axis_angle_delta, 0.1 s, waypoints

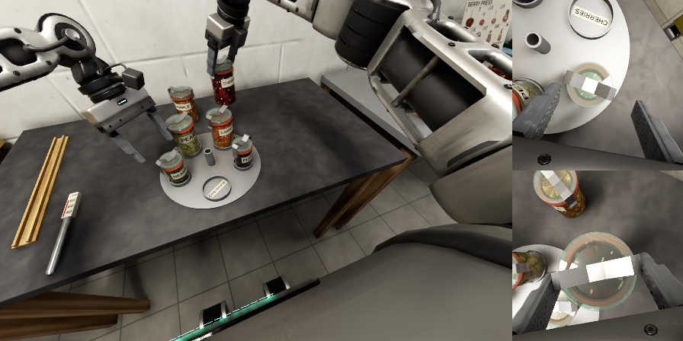R 668 -123 217, 32 25 -91, 62 -78 0, 81. L 477 96 136, -27 -24 -93, -67 74 0, 75. Base. Head -20 52. Camera 111 -26 424, 58 -21 -78, -34 -94 0

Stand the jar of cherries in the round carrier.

right position: -2.4 1.0 4.1; rotation: 0.00 0.99 -0.15 0.2; gripper: 7.1
left position: 0.2 1.6 0.0; rotation: 0.27 -0.22 0.94 9.1; gripper: 4.2
base: 0.0 0.0 0.0
head: 0.5 -0.3
